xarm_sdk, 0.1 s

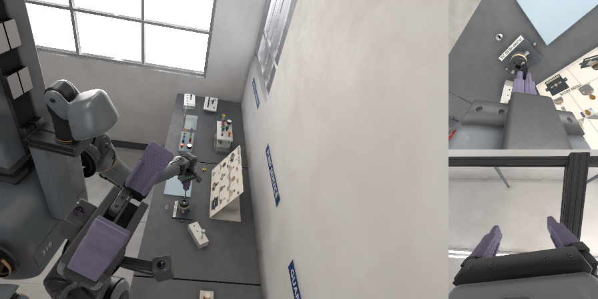R 411 -249 1189, 38 0 92, 3 100 -2, 94. L 292 697 182, 1 0 -100, 68 74 1, 4. Base. Camera 487 -424 1398, -2 79 -62, 97 16 17
right.set_servo_cartesian([410.6, -249.1, 1189.2, -1.0, 22.6, -2.3])
right.set_gripper_position(850)
left.set_servo_cartesian([291.9, 697.0, 182.4, 179.7, 0.5, 137.5])
left.set_gripper_position(40)
base.move(0.0, 0.0, 0.0)

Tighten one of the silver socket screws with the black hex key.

right.set_servo_cartesian([410.6, -249.2, 1189.0, -1.0, 22.6, -2.3])
left.set_servo_cartesian([292.0, 696.0, 181.4, 179.9, 0.0, 164.0])
left.set_gripper_position(0)
